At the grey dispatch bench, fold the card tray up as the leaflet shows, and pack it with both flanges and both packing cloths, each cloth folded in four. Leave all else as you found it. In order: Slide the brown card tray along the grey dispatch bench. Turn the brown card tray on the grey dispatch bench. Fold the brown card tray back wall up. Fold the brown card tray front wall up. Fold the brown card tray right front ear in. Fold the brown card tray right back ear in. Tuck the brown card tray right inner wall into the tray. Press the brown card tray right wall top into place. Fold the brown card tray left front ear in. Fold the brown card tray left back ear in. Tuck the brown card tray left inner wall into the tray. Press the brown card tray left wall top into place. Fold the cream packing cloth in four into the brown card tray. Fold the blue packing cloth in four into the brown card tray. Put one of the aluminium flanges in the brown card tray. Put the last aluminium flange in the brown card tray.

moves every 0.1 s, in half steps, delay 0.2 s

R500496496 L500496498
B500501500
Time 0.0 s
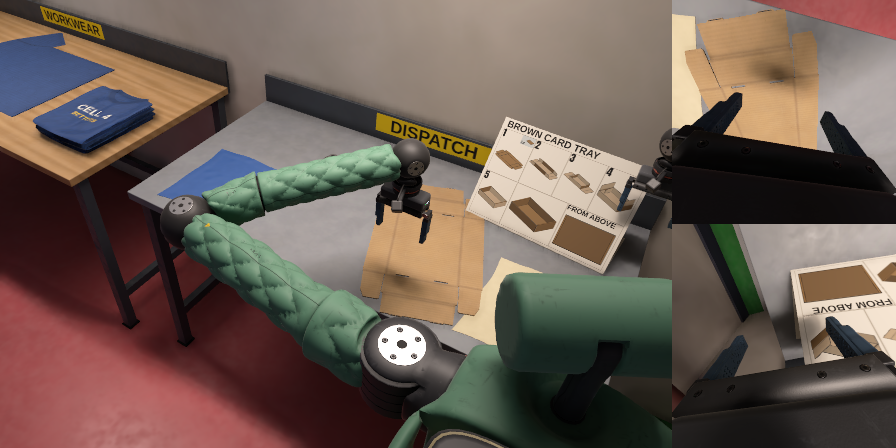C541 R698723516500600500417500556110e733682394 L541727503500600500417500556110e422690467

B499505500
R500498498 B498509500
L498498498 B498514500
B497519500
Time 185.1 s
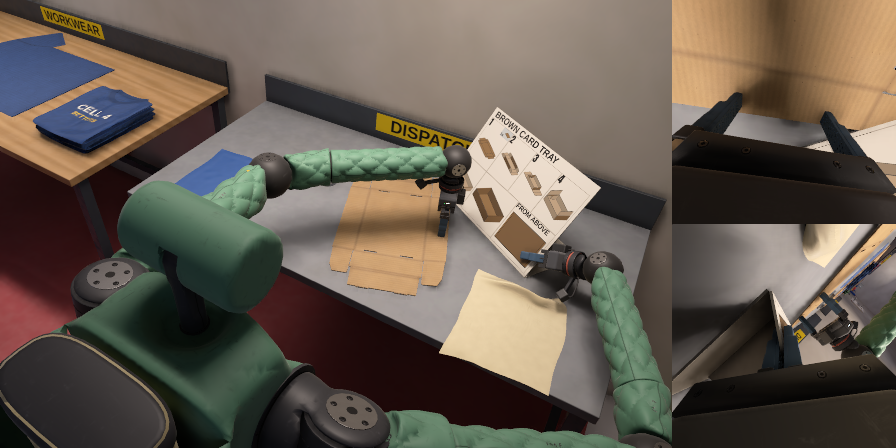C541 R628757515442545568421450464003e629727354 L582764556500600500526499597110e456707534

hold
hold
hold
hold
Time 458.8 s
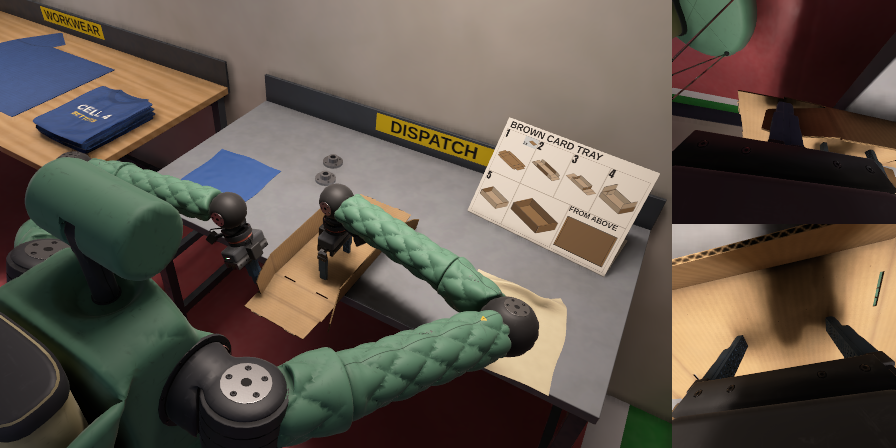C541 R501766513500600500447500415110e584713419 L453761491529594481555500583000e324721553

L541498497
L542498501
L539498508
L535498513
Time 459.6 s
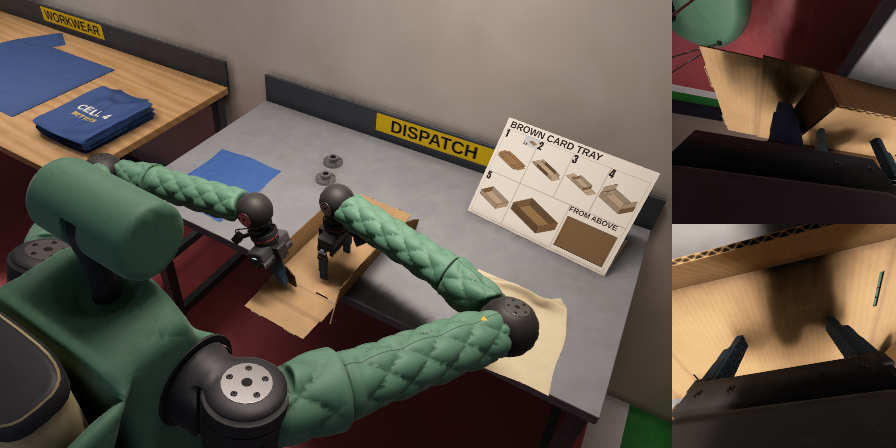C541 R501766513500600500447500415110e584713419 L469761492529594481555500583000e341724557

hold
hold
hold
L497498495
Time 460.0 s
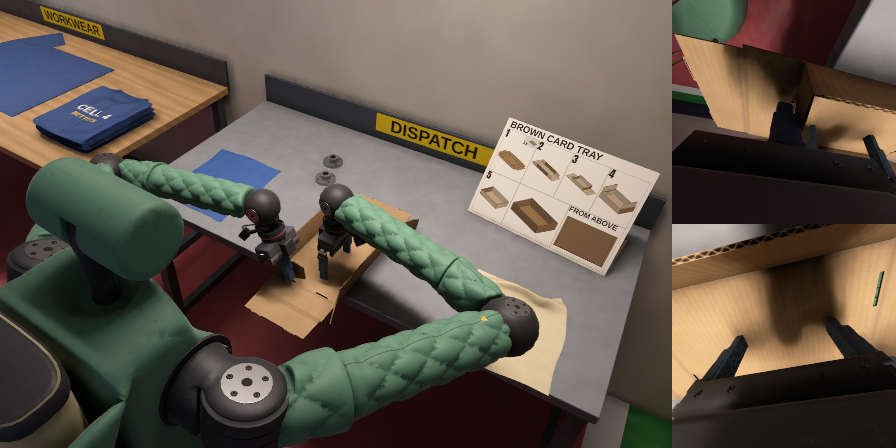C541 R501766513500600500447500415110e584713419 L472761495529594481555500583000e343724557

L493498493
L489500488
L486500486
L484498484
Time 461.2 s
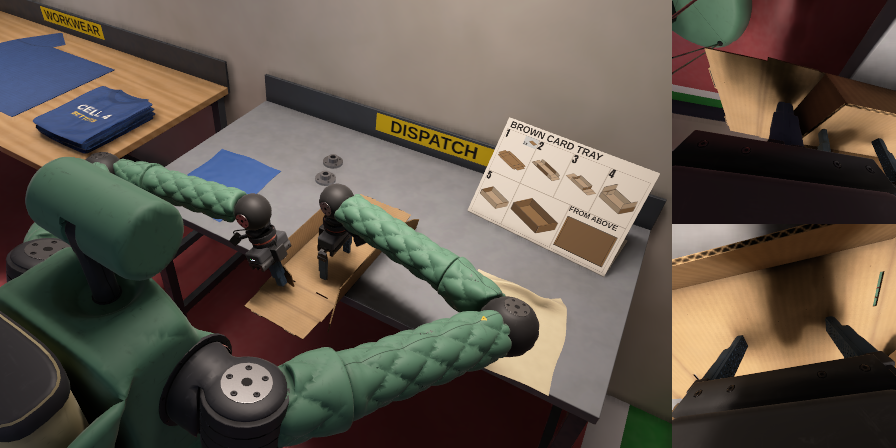C541 R501766513500600500447500415110e584713419 L467761490529594481555500583000e340723557

L504498507
L507498514
L513498523
L515498526
L516498530
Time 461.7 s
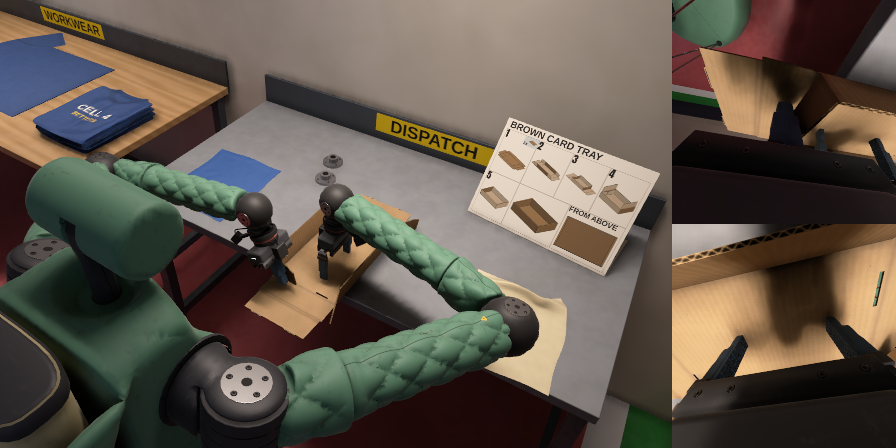C541 R501766513500600500447500415110e584713419 L468761492529594481555500583000e340723557

L515498533
L514498532
L514498532
L514498532
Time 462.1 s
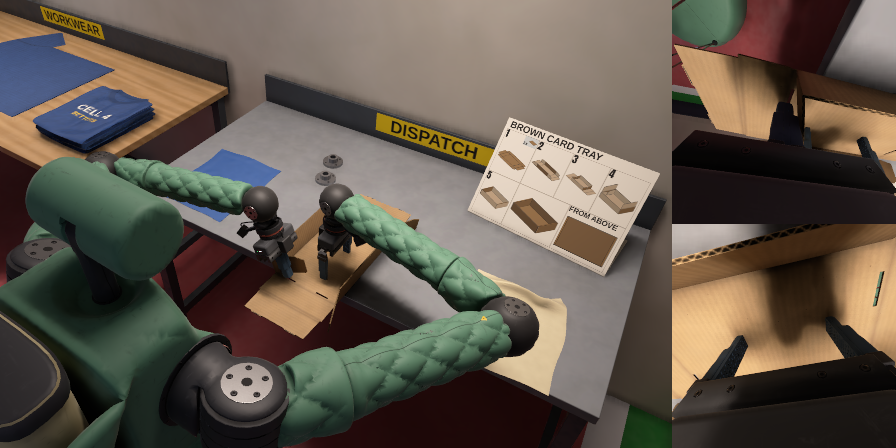C541 R501766513500600500447500415110e584713419 L471761499529594481555500583000e340723557

L511498531
L508498526
L504498517
L503498508
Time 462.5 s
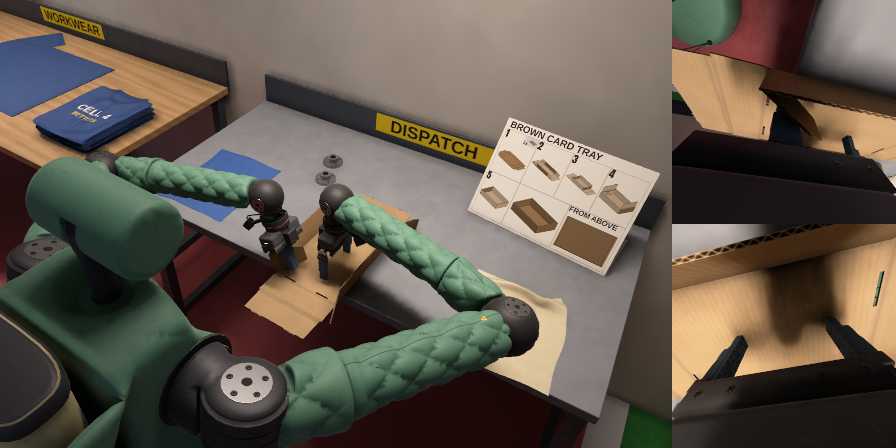C541 R501766513500600500447500415110e584713419 L474761506529594481555500583000e340722557

L501498502
hold
hold
L497498488
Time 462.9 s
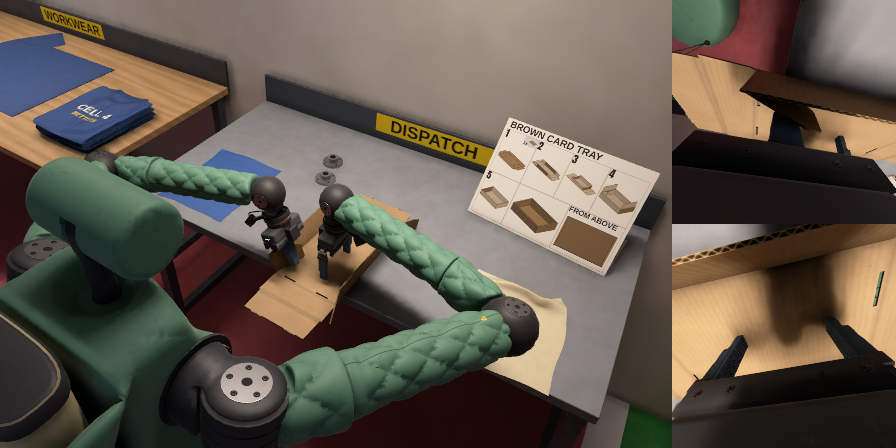C541 R501766513500600500447500415110e584713419 L474761508529594481555500583000e340722557

L494498477
L490498468
L489498462
L487496458
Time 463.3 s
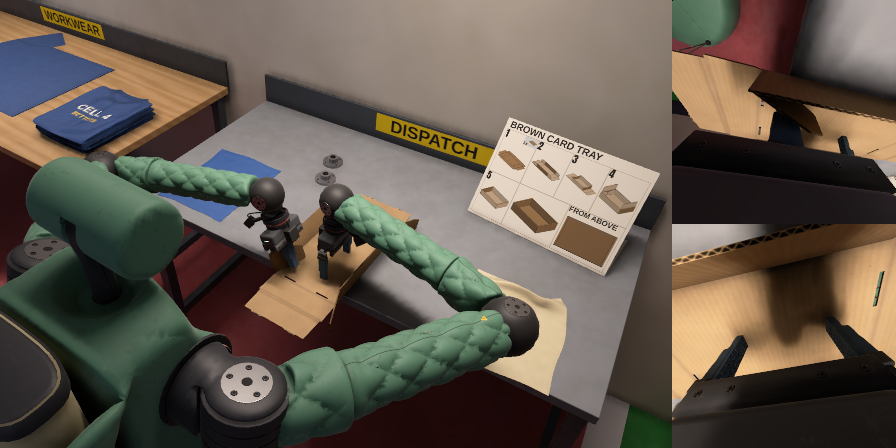C541 R501766513500600500447500415110e584713419 L474761506529594481555500583000e340722557

L485494457e506498501
L485492460
L483490461
L482488462
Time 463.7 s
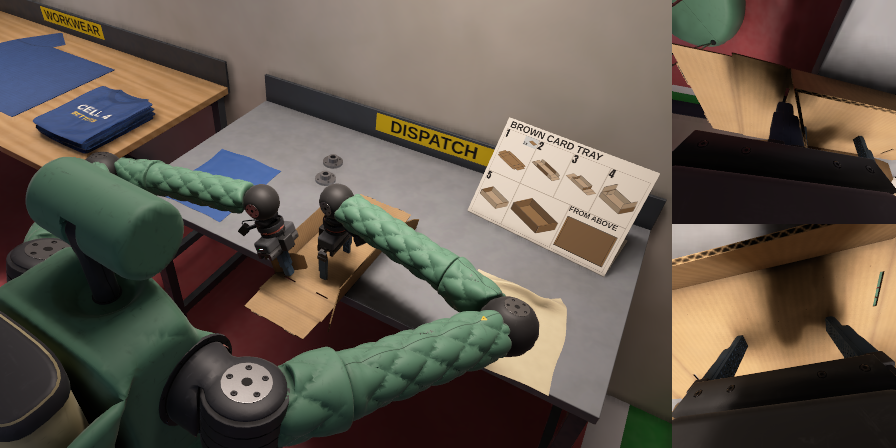C541 R501766513500600500447500415110e584713419 L471761498529594481555500583000e340723557

L481486465
L484488472
L489492481
L495494489
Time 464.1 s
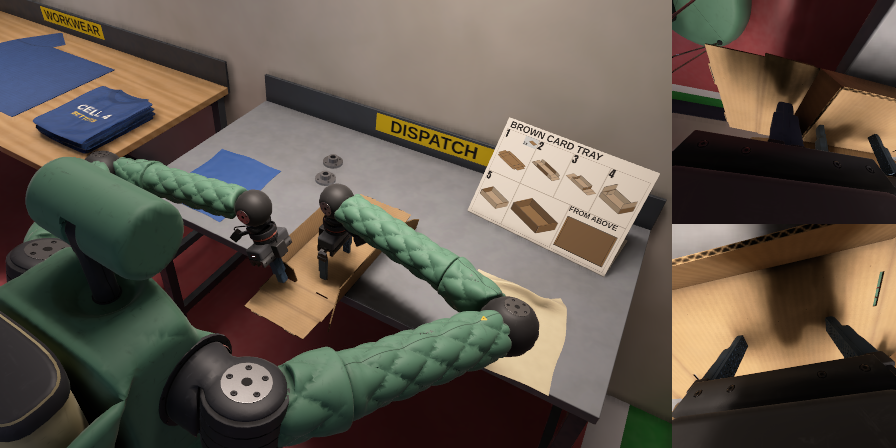C541 R501766513500600500447500415110e584713419 L467759490529594481555500583000e340722557

L498496494
hold
hold
hold
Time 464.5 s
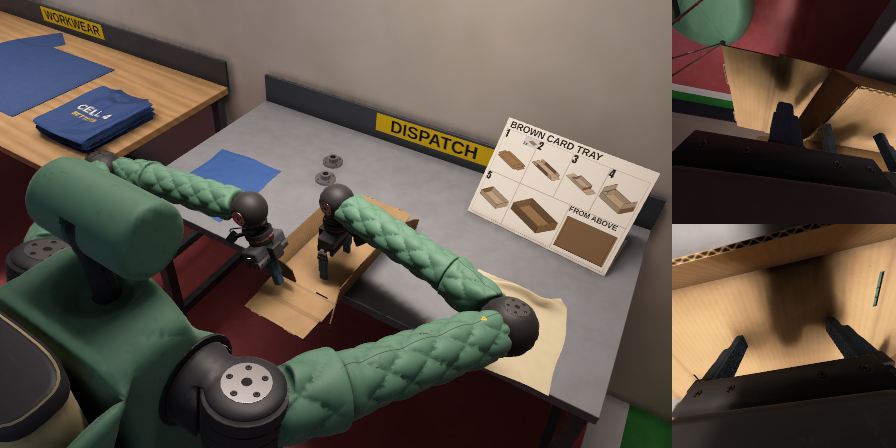C541 R501766513500600500447500415110e584713419 L466758488529594481555500583000e340722557

L498484501
L497468502
L494454506
L496450508
L499460513
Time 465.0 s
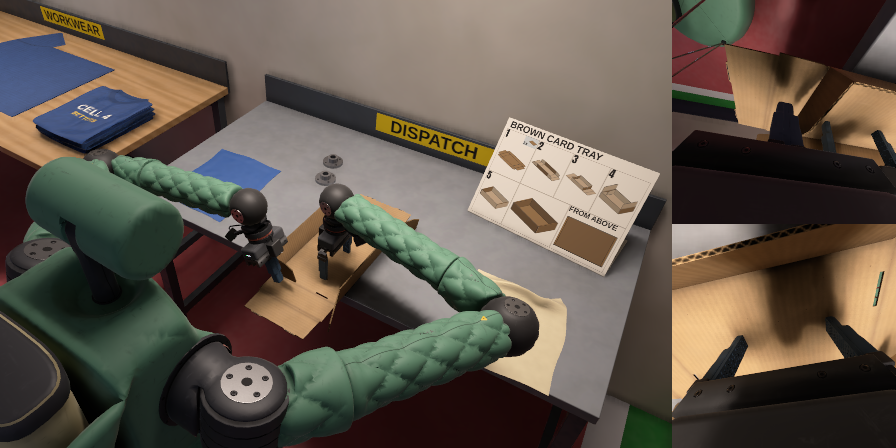C541 R501766513500600500447500415110e584713419 L465755488529594481555500583000e340720557

L502474518
L507482524
L511488531
L511500524
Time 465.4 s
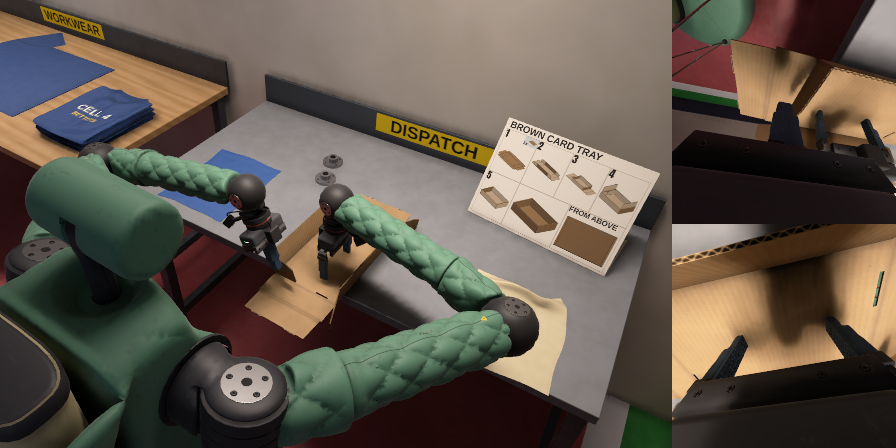C541 R501766513500600500447500415110e584713419 L465747491529594481555500583000e339716558

L509508513
L508512502
L510512493
L512512489
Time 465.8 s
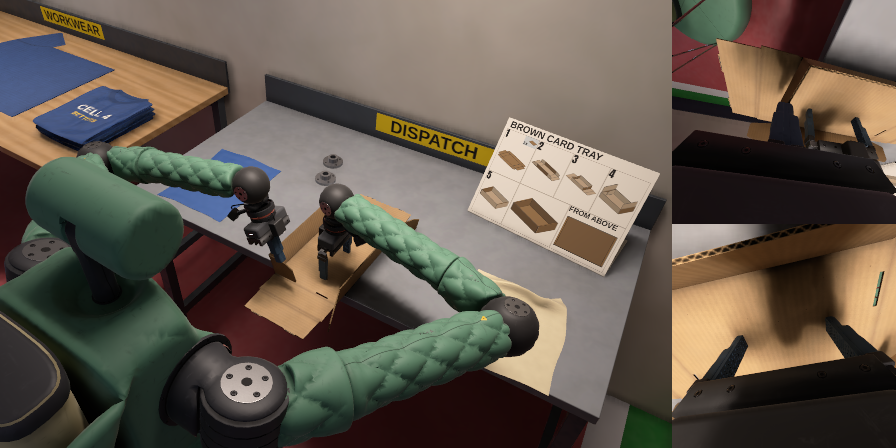C541 R501766513500600500447500415110e584713419 L467746497529594481555500583000e338716558

L517510489
L515510490
L513508491e518502502
L510508493
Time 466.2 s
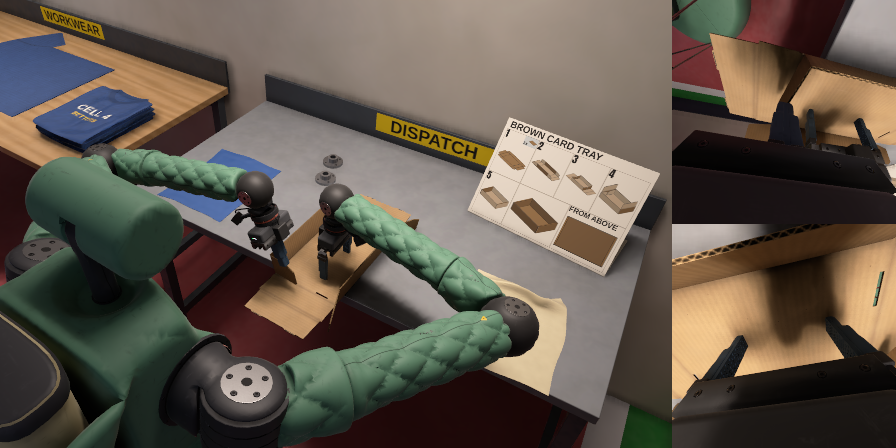C541 R501766513500600500447500415110e584713419 L469749495529594481555500583000e342718558

L506506494
hold
L501500497
hold
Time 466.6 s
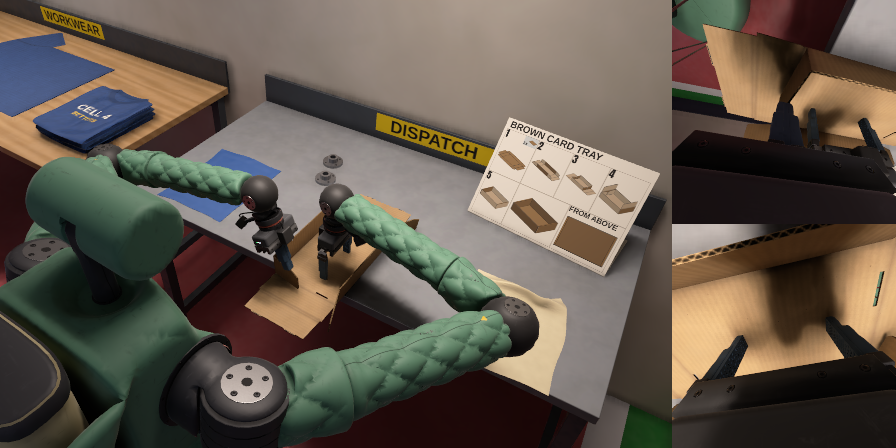C541 R501766513500600500447500415110e584713419 L471751494529594481555500583000e344718558

hold
L499496498
L496490501
L489482502
L483478504
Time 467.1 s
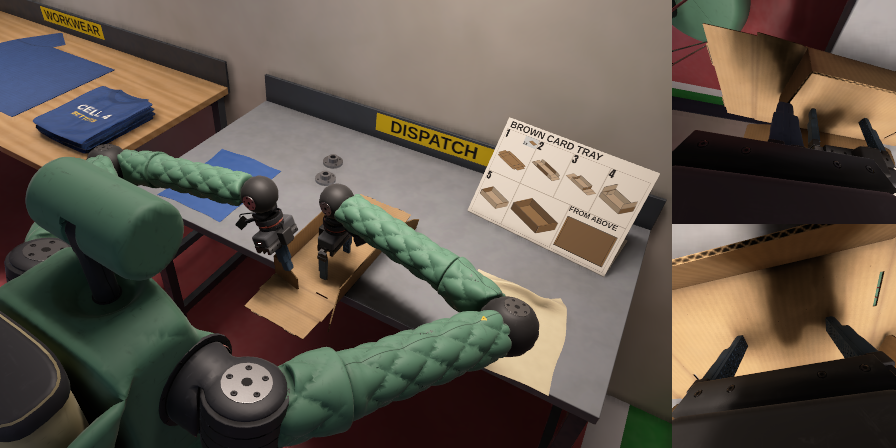C541 R501766513500600500447500415110e584713419 L471751494529594481555500583000e344718558

L477476506
L471474507501498502500
R498518497500506500500 L460468508502492503500
R496518498500514500500 L447464511504484507500
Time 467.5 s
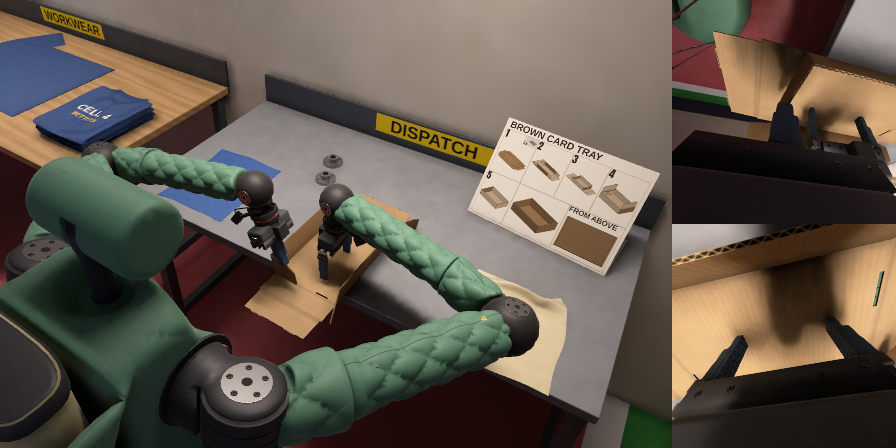C541 R501766513500600500447500415110e584713419 L468747495529594481555500583000e341716558

R492516498500526500500 L440464514505474511500
R489516498500534500500 L438468515506468513500
R489514498500538500500 L451478513505468511500
R490514499500540500500 L466490513504468509500
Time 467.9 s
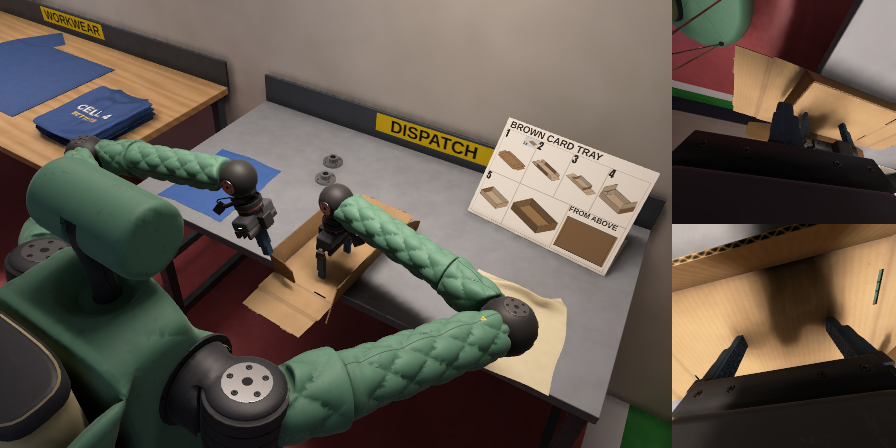C541 R501766514500600500441500419110e584714419 L457740498526596487545500589000e331710557

R491514501500540500500 L476496514501470509500
R491514501500540500500 L479498512500470507500
R490514499500540500500 L481498511502470506500
R489514498500538500500e492514510 L482498509502472506500e489490498
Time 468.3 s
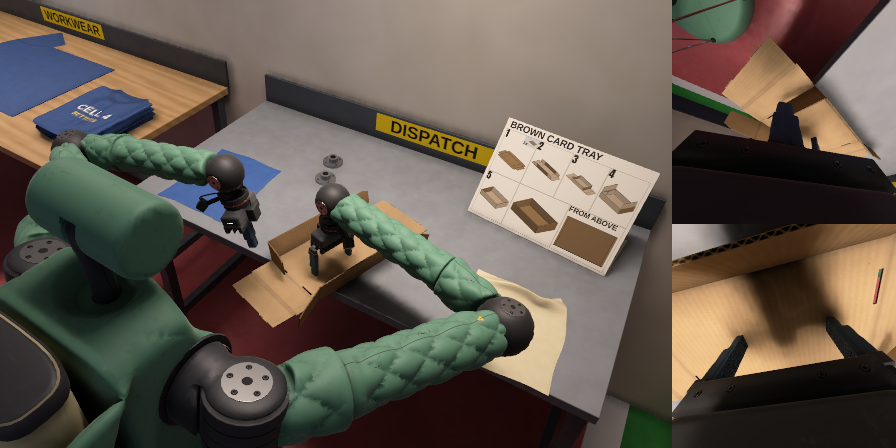C541 R499766514500600500423500436110e583716420 L449737501522597495523500597000e325706556

R489514498500538500500 L483498511500472507500
R488514496500538500500 L483498511500472507500
R485514496500538500500 L484500508499472506500
R485514496500540500500 L484500508501472504500
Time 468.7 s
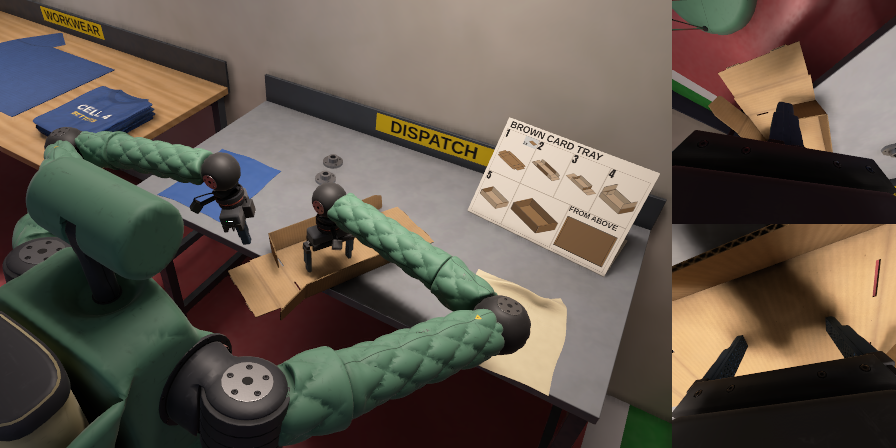C541 R496766515500600500409500458110e582717422 L445737504518598500501500600000e322703555

R484514494500540500500 L486500507500470507500
R484514491500538500500 L487498506500470507500
R484514491500538500500 L487500506499472506500
R484514491500540500500 L487500506499472506500
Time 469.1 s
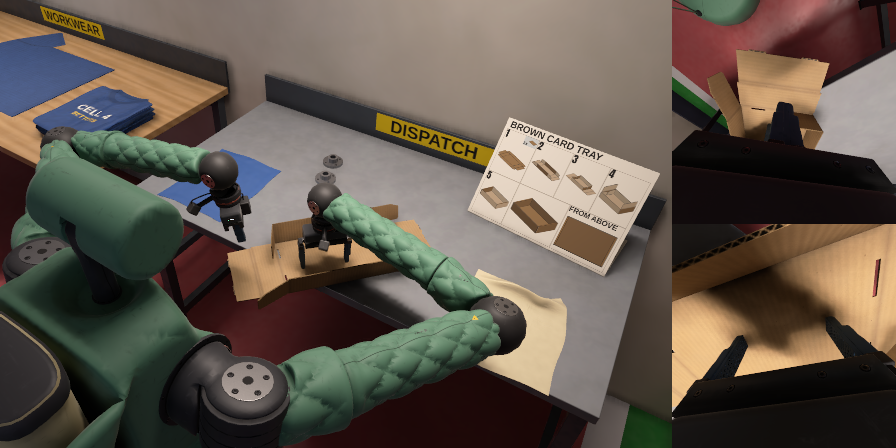C541 R493766514500600500402500482110e580719423 L441738507513599503479500598000e321702555

R483514492500540500500 L489500505499470506500
R483514490500540500500e492516506 L491500504498470504500
R483514490500540500500 L492500503498470504500
R486514490500540500500 L491502501498470504500
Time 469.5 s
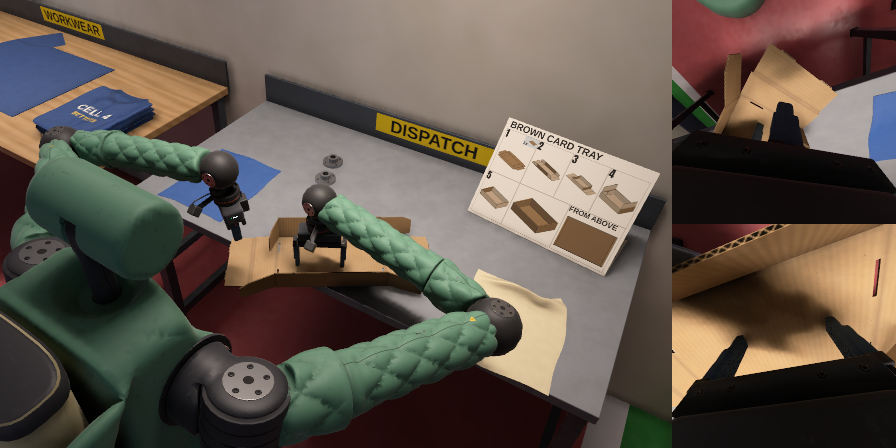C541 R490766513500600500400500507110e579721425 L438738508508600504458500591000e320702555

R488514493500538500500 L491502501498470504500
R489514495500538500500 L494502502496470505500
R489514495500538500500 L496502501496470505500
R492514496498536501500 L496502501498468504500
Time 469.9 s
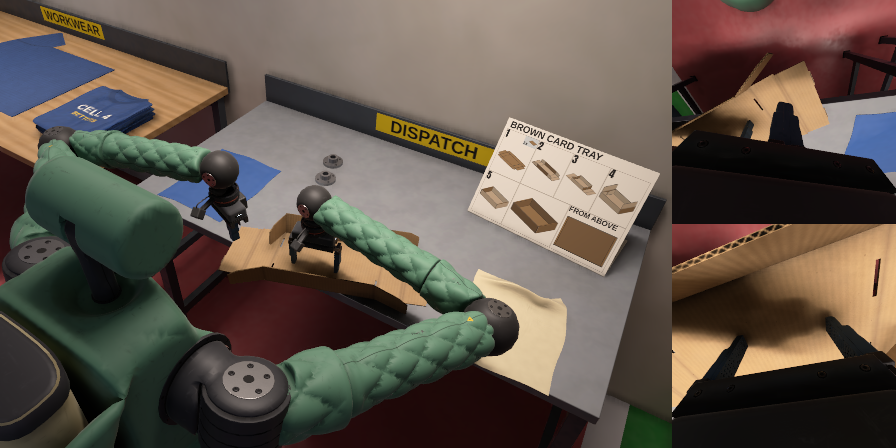C541 R487766512500600500405500531110e578723425 L436739509505600504439500579000e319702554

R493514497498530501500 L497502499498470504500
R496514498500524500500 L499502498497474502500e498498501
Re497508502 L499502498497478502500
L499500498498484501500
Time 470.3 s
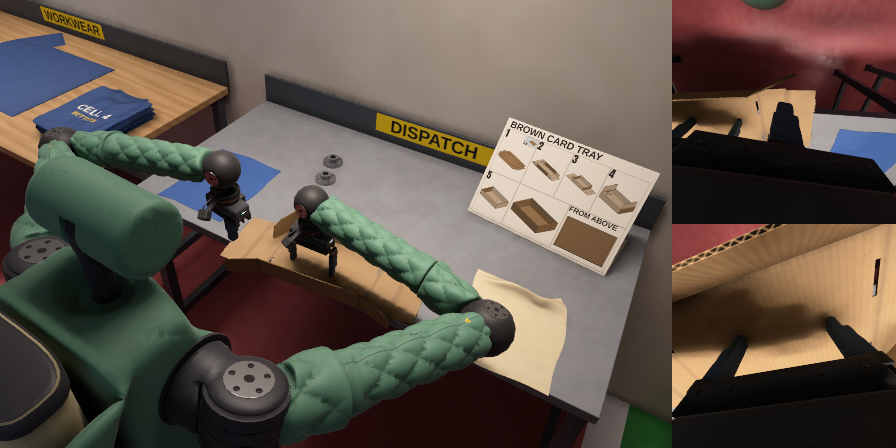C541 R485766511500600500414500550110e577725426 L435740510501600502423500564000e320703555

hold
L499500496500496500500
hold
hold
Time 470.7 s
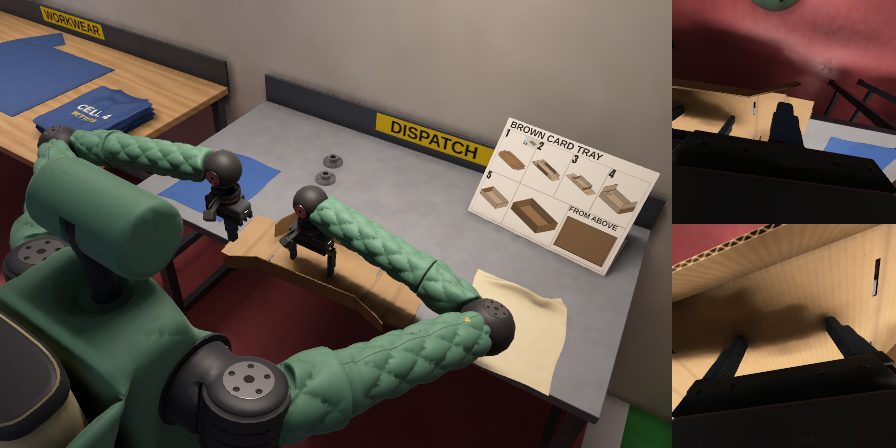C541 R485766511500600500416500554110e577724427 L435740510500600500416500554000e319702554

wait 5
R501508497
R501502497
R501494497
R498484497500502500500 L501496497
R498476497500498500500
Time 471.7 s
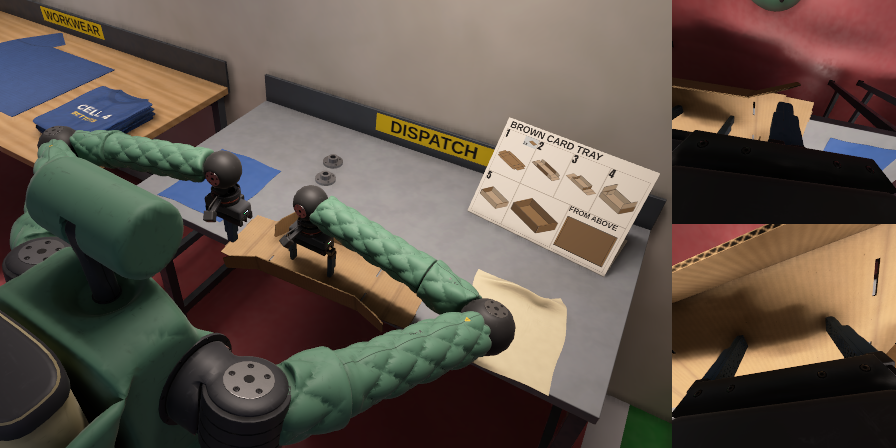C541 R485766511500600500416500554110e577724427 L435741510500600500415500553000e319702554

R499474496500496500500
R501474494500492500500
R502474496500488500500
R504474495500482500500
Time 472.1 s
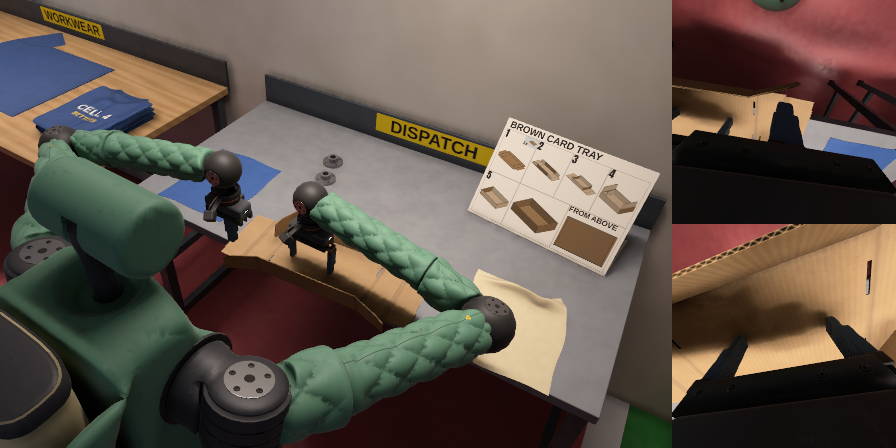C541 R485762511500600500415500553110e577723427 L435740510500600500415500553000e319702554

R504472492500476500500
R506472491500472500500
R508472490500470500500
R509472489500468500500
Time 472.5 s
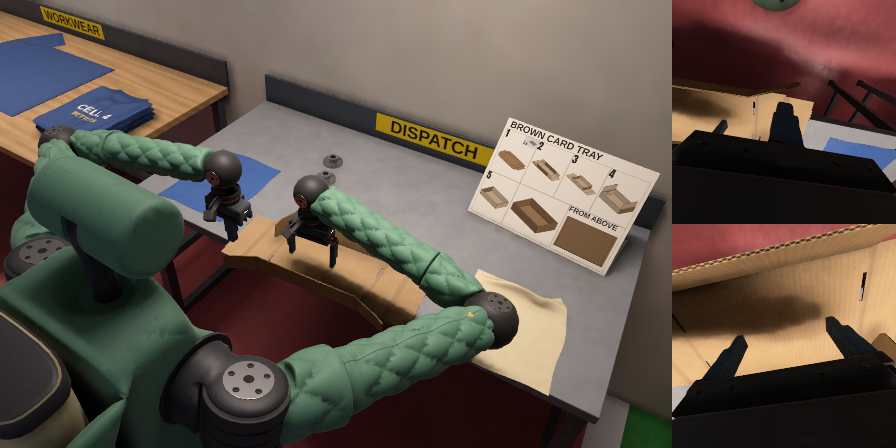C541 R486757510500600500409500542110e578719427 L435740510500600500415500553000e319702554

R509474489500466500500
R508476487500464500500
R510478486500462500500
R510482486500462500500
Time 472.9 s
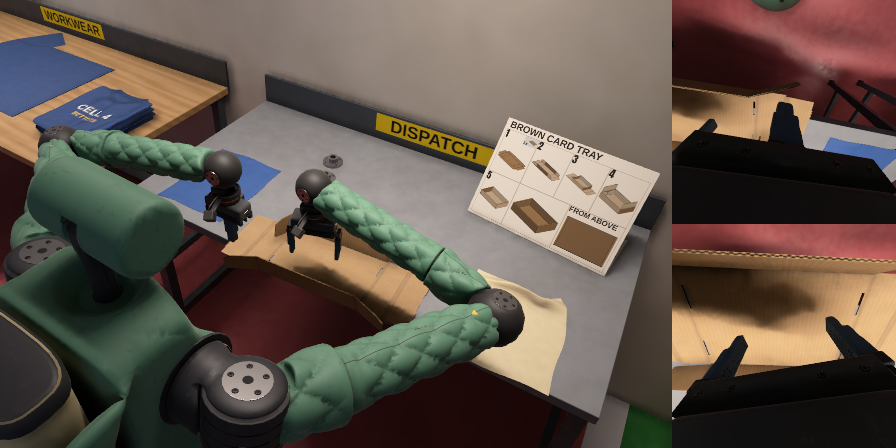C541 R487752509500600500402500519110e580716426 L435740510500600500415500553000e319702554

R508486487500464500500e509490489
R508490487500466500500e508490490
R508492487500468500500
R508496487500468500500
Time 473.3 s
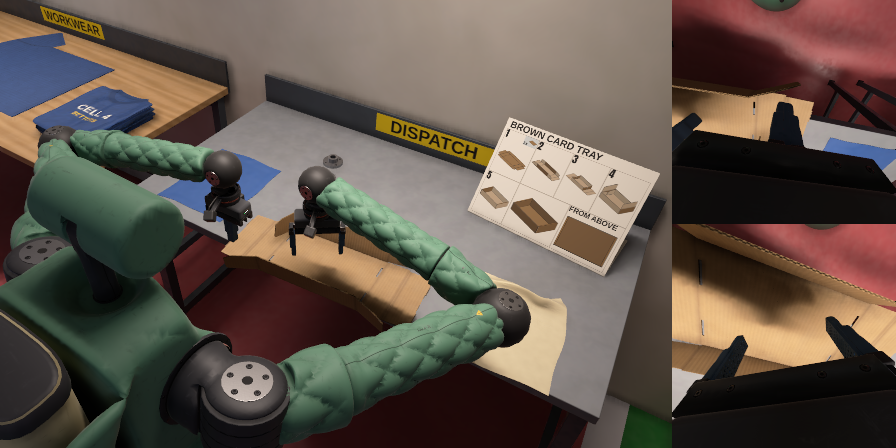C541 R489748506500600500400500491110e582713423 L435740510500600500415500553000e319702554

R507498486500466500500
R508498483500464500500
R507498481500462500500
R505498479500462500500
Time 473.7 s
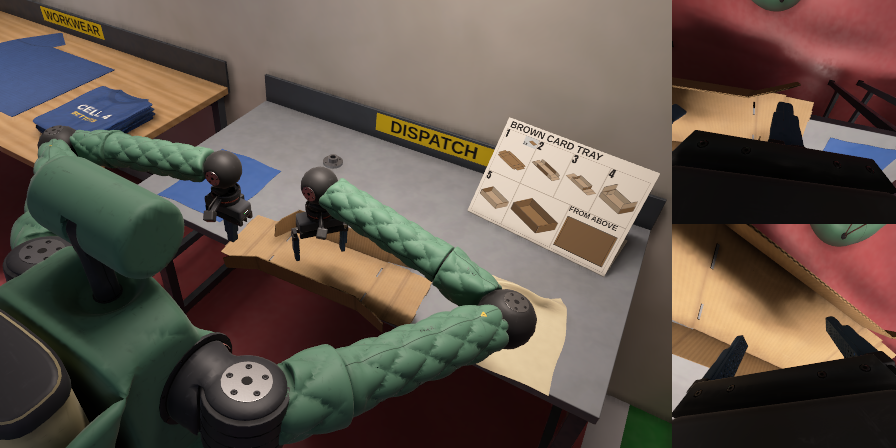C541 R491747504500600500406500467110e583711421 L435741510500600500415500553000e319702554

R507498478500462500500
R508498480500462500500
R505498479500462500500
R505498479500464500500
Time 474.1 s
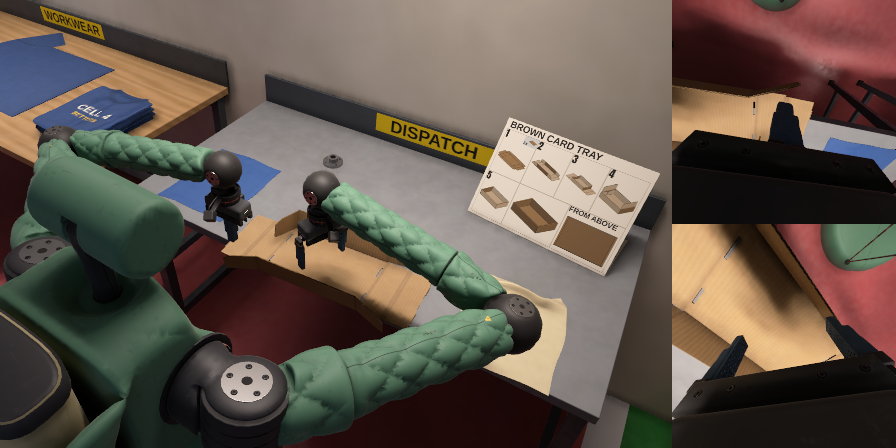C541 R492748500500600500419500442110e585711418 L435740510500600500415500553000e319702554

R505498482500468500500
R505498482501472502500e506496487
R503498483501474502500
R503498486500478500500
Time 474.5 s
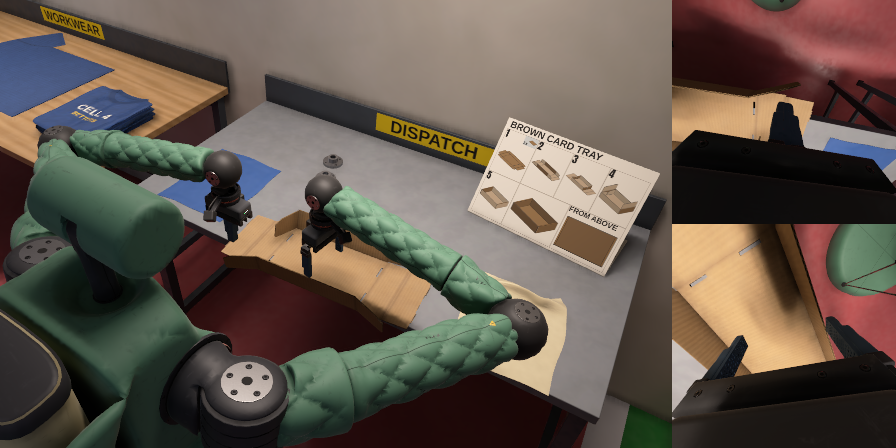C541 R494748496500600500437500422110e586711414 L435740510500600500415500553000e319702554

R502500489500484500500
R503502493500490500500
R502508496
R501530497
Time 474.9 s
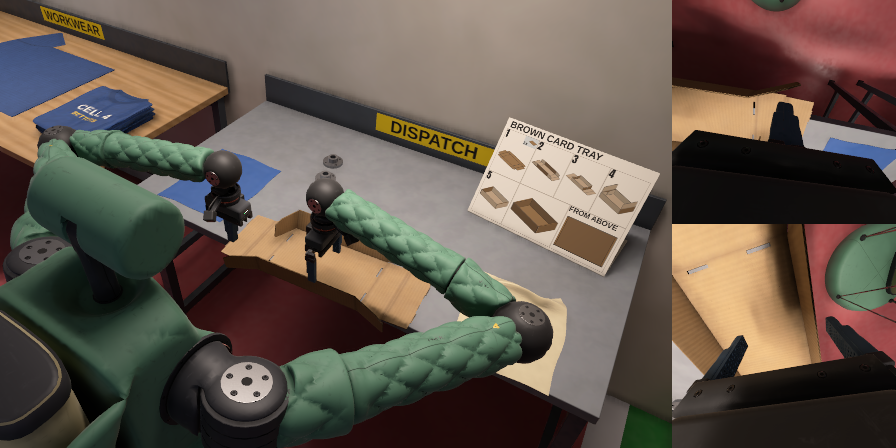C541 R494748494500600500451500413110e588710412 L435740510500600500415500553000e319702554

R501552497
R501562497
R501558497 L502498496
R499544496 L499500488
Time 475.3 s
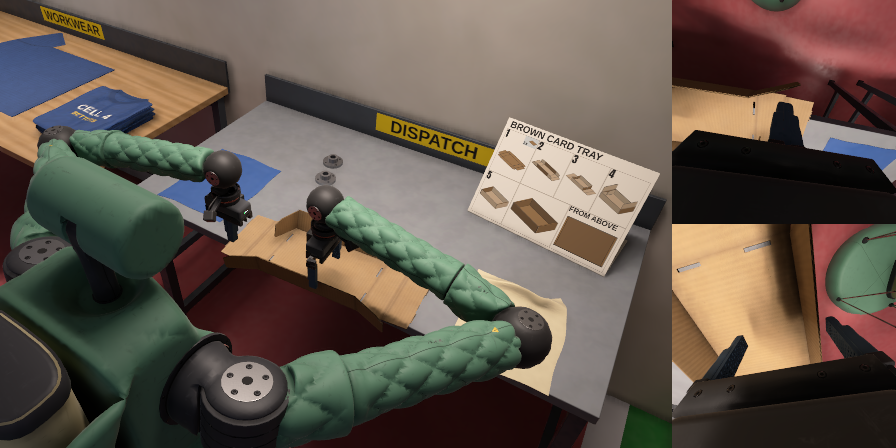C541 R494755494500600500452500412110e588713411 L435741510500600500415500553000e319702554

R501528497 L497504481500496500500
R501516497 L495508474500492500500
R501512497500500500496 L495512472500492500500
R500506500 L498514475500494500500
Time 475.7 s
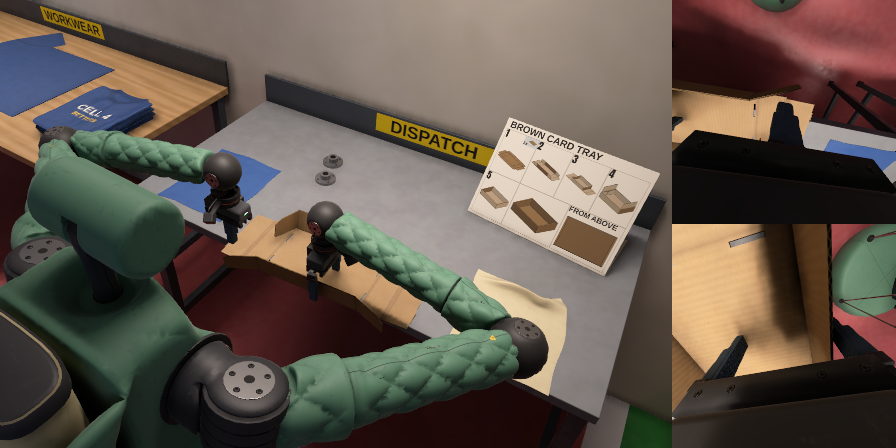C541 R494765494500600500452500412110e587719409 L435741508500600500415500552000e319702555

R501506502500500500487 L499518481500496500500
R503506505 L502520489
R505506504498500501494 L503524493
R506508506 L502526496
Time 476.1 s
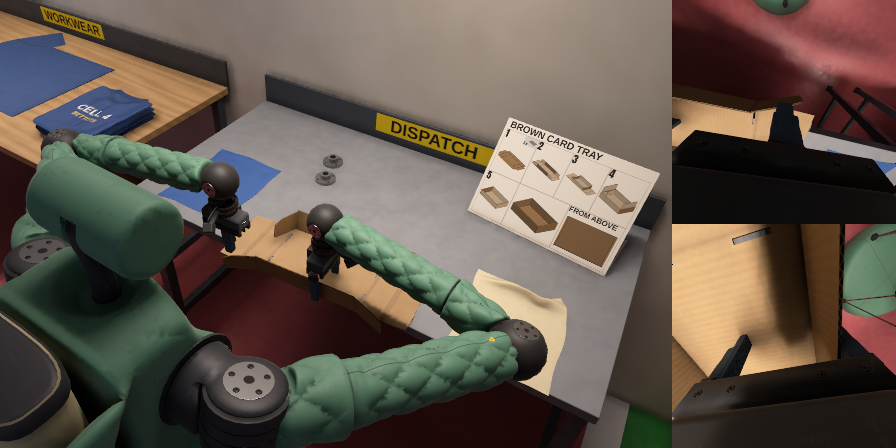C541 R495766494501600501452501412097e587720409 L434745503500600500412500548000e320704555

R505508504 L501528497
R504510502 L502530499
R503512501 L502532499
R502514499 L503532501
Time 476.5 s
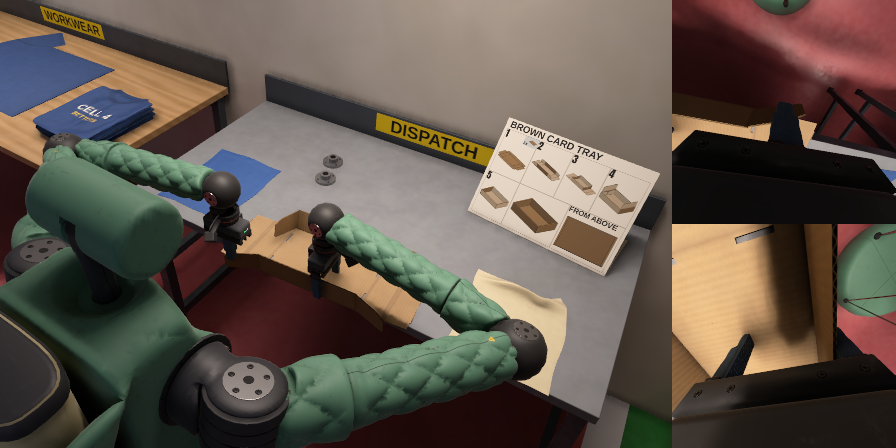C541 R495766495501600502452502412090e587720409 L434751503500600500412500548000e321708554

R501516497 L503530501
L503526501
L503518501
L502508499
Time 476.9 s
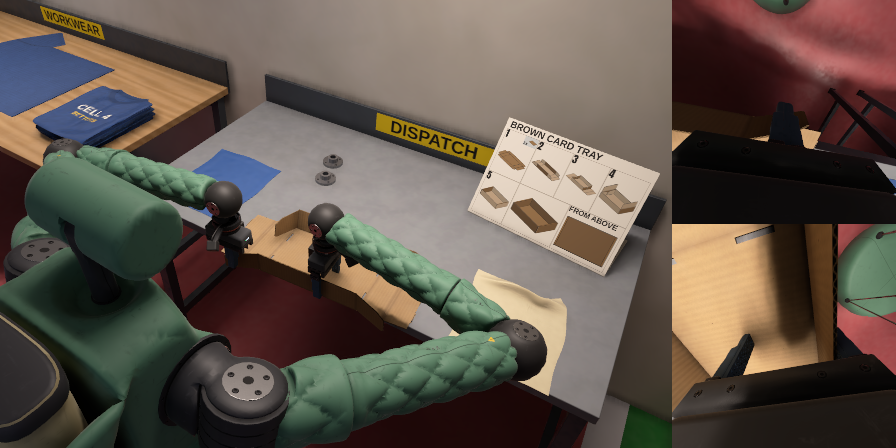C541 R496766496501600502452503412090e587720409 L434758503500600500412500548000e320712554

L501502497
hold
hold
L498496508
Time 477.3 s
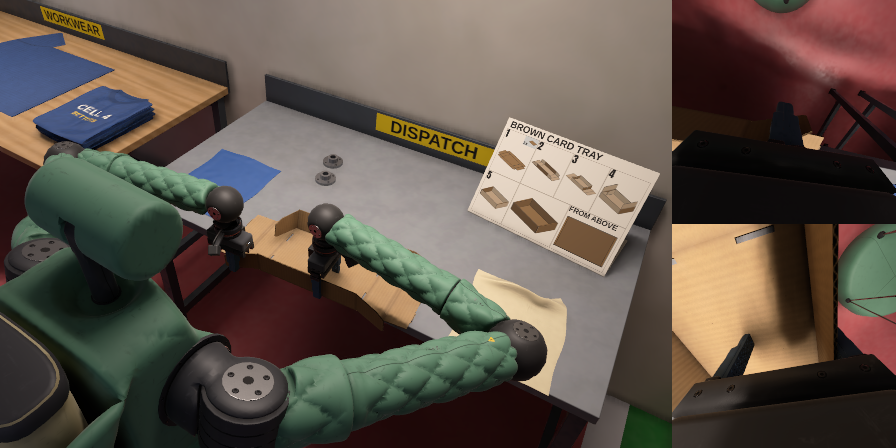C541 R496766496501600503452503412090e587720409 L435761503500600500412500548000e320713553

L498496518
L498498530
L500498536
L507496539
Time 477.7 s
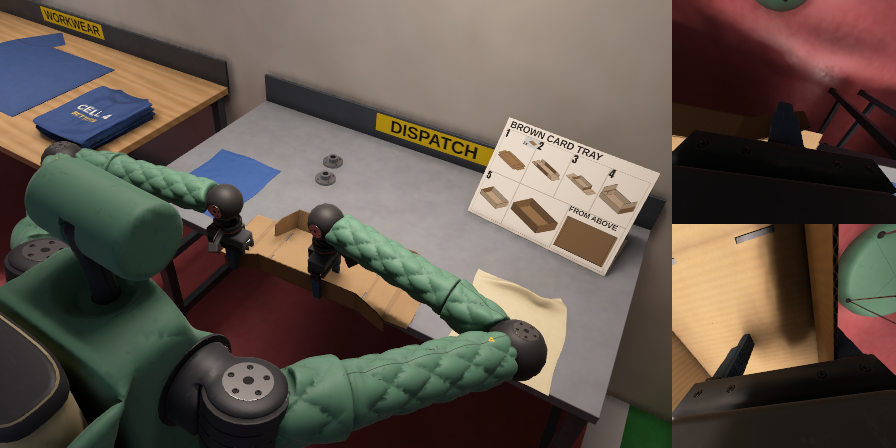C541 R496766496502600503452503412090e587720409 L434761506500600500412500548000e318713553

L513496537
L519498535e508496504
L521498534e513494506
L526496531
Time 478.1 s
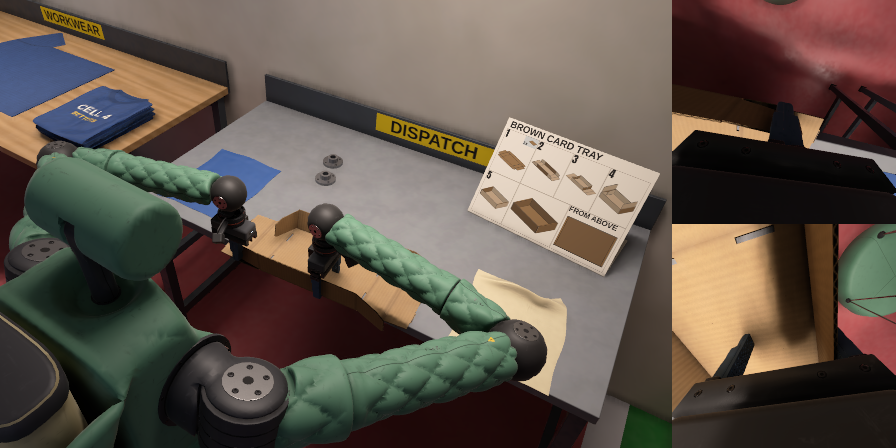C541 R496766496502600503452503412090e587720409 L436761515500600500412500548000e316712552

L531496528
L536498522
L539498515
L541496507
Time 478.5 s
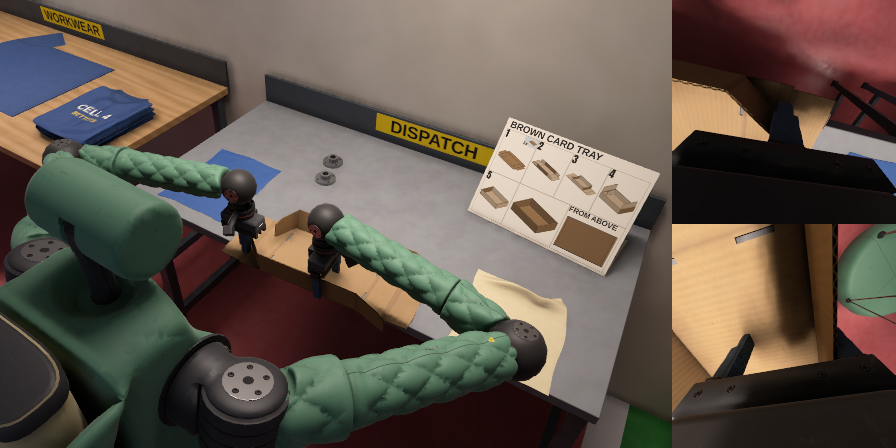C541 R496766496501600503452503412090e587720409 L441761521500600500412500548000e320711554

L543496500
L543498493
L542498487
L537498480
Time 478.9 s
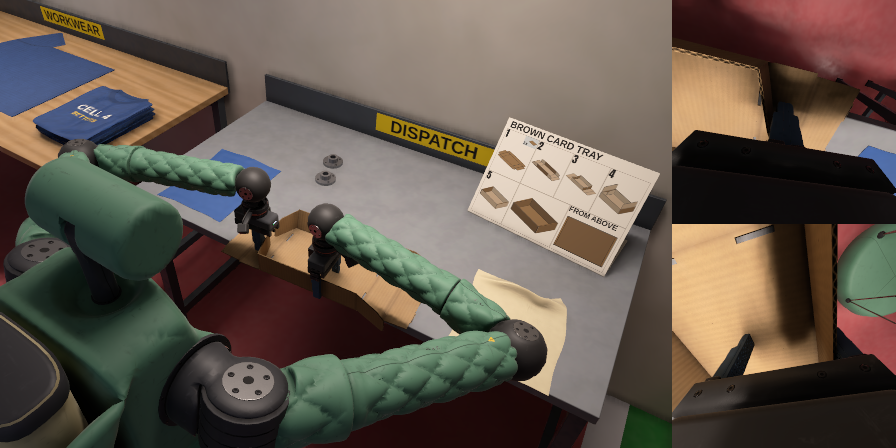C541 R496766496501600503452503412090e587720409 L450761523500600500412500548000e328713556

L535498474
L530498470e546502508
L527498468
L523496466
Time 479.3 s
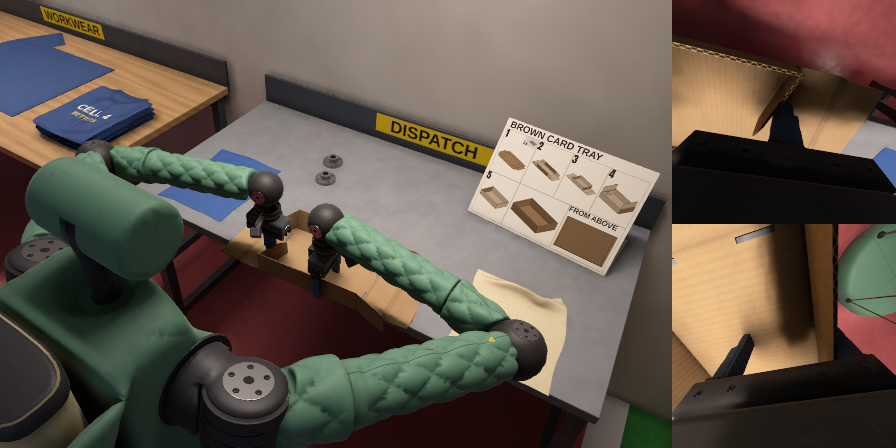C541 R496766496501600503452503412090e587720409 L458761519500600500412500548000e338714558

L518498466
L514498471
L509498477
hold
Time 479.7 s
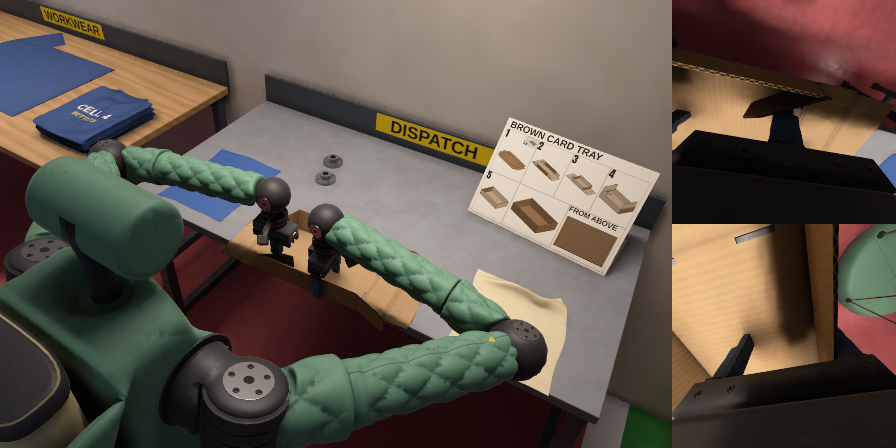C541 R496766496501600503452503412090e587720409 L463761512500600500412500548000e346715559

hold
hold
hold
L497498509
L491498523
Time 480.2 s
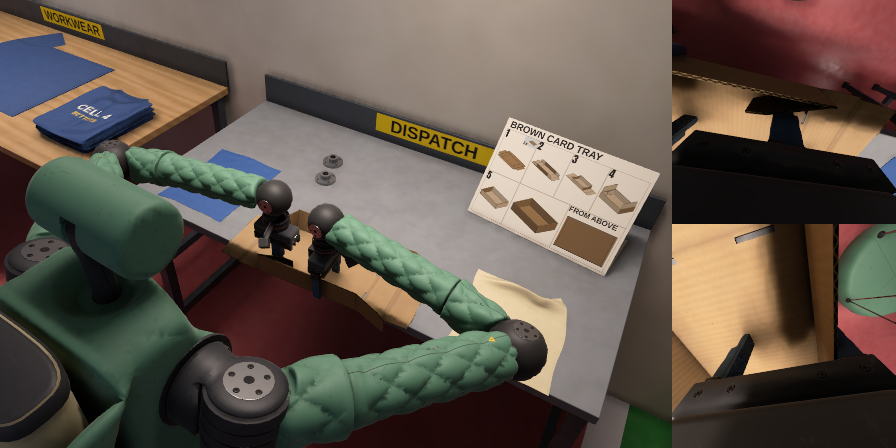C541 R496766496501600503452503412090e587720409 L463761510500600500412500548000e348715559

L481498532
L468498536
L459494532
L455490530
